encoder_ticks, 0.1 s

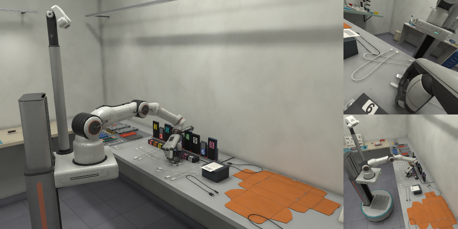R joints -30 80 39 -150 -122 50, 628 228 781, 14 -23 -96, -86 -50 -1, 0, tips 24 56 155, 27 75 157, 9 62 93, -14 58 82, -30 58 75. Torso joints 577. Base. Camera -6 -1375 1538, 34 91 -24, 94 -35 -1
1705,2958,2487,338,657,2613,0,24,56,155,27,75,157,9,62,93,-14,58,82,-30,58,75,577,0,0,2048

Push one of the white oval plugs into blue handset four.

1704,2952,2496,335,663,2610,0,24,55,155,27,76,157,9,62,96,-14,57,85,-30,58,76,577,0,0,2048
